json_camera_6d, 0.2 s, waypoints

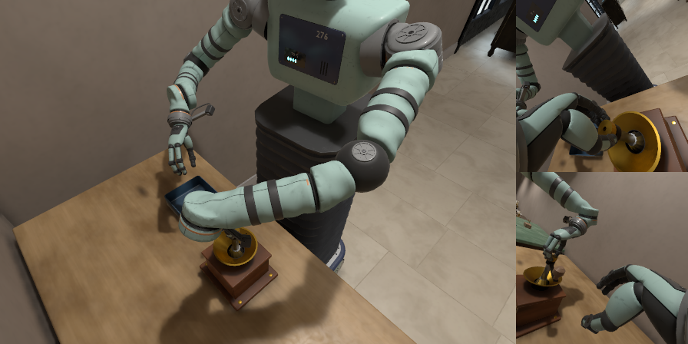R -188 -13 843, 25 93 27, -31 34 -89, 46, tips 13 10 105, 20 69 106, 5 68 106. L -57 134 739, 1 70 72, -26 69 -67, 20, tips 13 -23 104, 20 -56 105, 5 -56 105. Base. Camera 1653, -1 -70 -72
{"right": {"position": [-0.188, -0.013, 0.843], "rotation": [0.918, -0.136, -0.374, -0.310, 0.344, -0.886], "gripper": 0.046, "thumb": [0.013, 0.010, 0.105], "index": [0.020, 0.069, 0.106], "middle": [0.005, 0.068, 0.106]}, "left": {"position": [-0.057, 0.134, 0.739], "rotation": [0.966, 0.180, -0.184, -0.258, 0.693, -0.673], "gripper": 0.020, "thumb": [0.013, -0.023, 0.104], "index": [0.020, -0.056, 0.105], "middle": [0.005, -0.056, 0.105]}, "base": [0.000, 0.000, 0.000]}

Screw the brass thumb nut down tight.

{"right": {"position": [-0.189, -0.014, 0.843], "rotation": [0.917, -0.137, -0.374, -0.310, 0.344, -0.886], "gripper": 0.046, "thumb": [0.013, 0.009, 0.105], "index": [0.020, 0.069, 0.106], "middle": [0.005, 0.068, 0.105]}, "left": {"position": [-0.058, 0.132, 0.739], "rotation": [0.988, 0.107, -0.115, -0.157, 0.708, -0.689], "gripper": 0.007, "thumb": [0.013, -0.025, 0.103], "index": [0.020, -0.055, 0.105], "middle": [0.005, -0.056, 0.104]}, "base": [0.000, 0.000, 0.000]}
